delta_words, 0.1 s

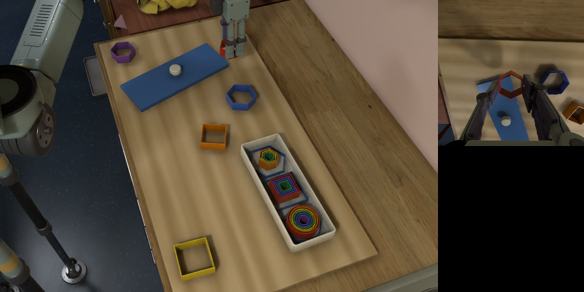R 31 724 853, 0 100 0, 36 0 -93, 45. Base. Camera 1727, 0 80 60, 100 -1 0

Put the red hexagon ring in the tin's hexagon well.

R right 13 near 51 tipaway 0 close 4 B500500500
